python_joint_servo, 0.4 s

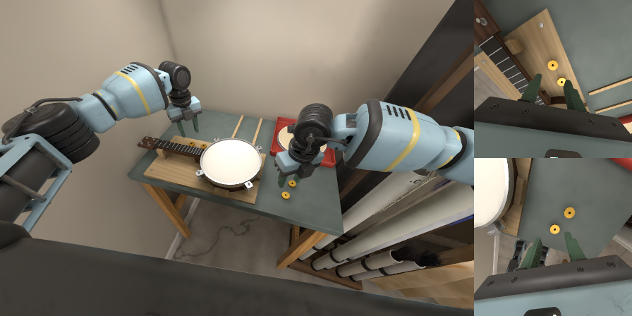R joints 108 31 -93 105 -94 86 -131, 462 -108 80, 1 0 -100, 43 -90 0, 45. L joints 104 28 -82 56 82 -91 -110, 638 263 87, -1 0 -100, 67 -75 -1, 45. Torso joints 452. Base. Camera 164 11 502, 65 9 -75, 14 -99 0
right.servo_j([1.887, 0.534, -1.621, 1.831, -1.643, 1.504, -2.288])
right.gripper.move(0.045)
left.servo_j([1.821, 0.485, -1.428, 0.981, 1.440, -1.594, -1.924])
left.gripper.move(0.045)
torso.move(0.452)
base.move(0.000, 0.000, 0.000)

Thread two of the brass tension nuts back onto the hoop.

right.servo_j([1.836, 0.552, -1.673, 1.831, -1.701, 1.443, -2.708])
left.servo_j([1.770, 0.475, -1.424, 0.930, 1.409, -1.543, -1.443])
